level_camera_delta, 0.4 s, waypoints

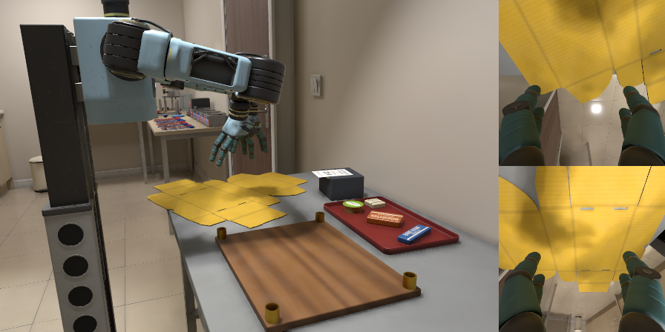R -63 257 1182, -18 96 21, -76 0 -65, 112, tips 19 -66 131, 19 66 131, -19 66 131, -19 -66 131. L -14 284 1434, -8 100 -3, -95 -9 -31, 112, tips 19 66 131, 19 -66 131, -19 -66 131, -19 66 131. Base. Camera 401, -1 24 97, 100 4 0

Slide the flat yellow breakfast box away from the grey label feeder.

R496520524t500500500i500500500m500500500r500500500 L518510494500500500485t500489500i500511500m500511500r500489500 B500500500
